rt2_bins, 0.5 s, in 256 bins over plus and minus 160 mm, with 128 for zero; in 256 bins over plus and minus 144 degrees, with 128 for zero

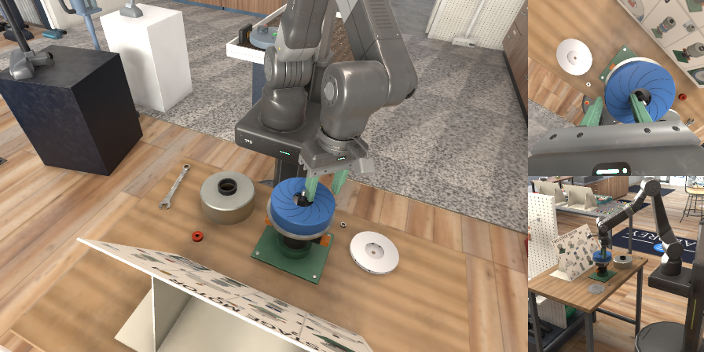R 447 237 177, 0 -2 -100, 71 -70 1, 49. Base. Camera 884 291 614, -67 -28 -69, -42 91 4

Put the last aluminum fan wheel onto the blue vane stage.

0 126 150 165 128 128 128 142 128 128 128
